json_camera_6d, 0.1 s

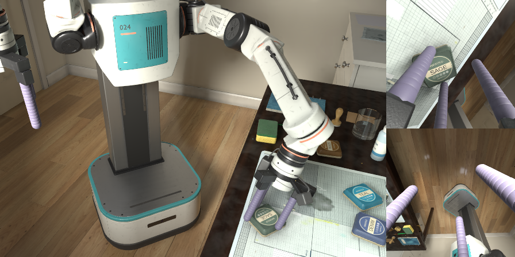R -338 -32 653, -2 83 56, -90 23 -36, 116. L 163 206 821, -34 87 35, -80 -6 -60, 76. Camera 665, 2 -83 -56
{"right": {"position": [-0.338, -0.032, 0.653], "rotation": [0.429, 0.510, -0.746, -0.903, 0.226, -0.365], "gripper": 0.116}, "left": {"position": [0.163, 0.206, 0.821], "rotation": [0.503, 0.486, -0.715, -0.795, -0.064, -0.603], "gripper": 0.076}}

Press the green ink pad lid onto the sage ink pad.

{"right": {"position": [-0.337, -0.031, 0.652], "rotation": [0.429, 0.510, -0.746, -0.903, 0.225, -0.365], "gripper": 0.116}, "left": {"position": [0.161, 0.217, 0.830], "rotation": [0.501, 0.490, -0.713, -0.796, -0.064, -0.603], "gripper": 0.069}}
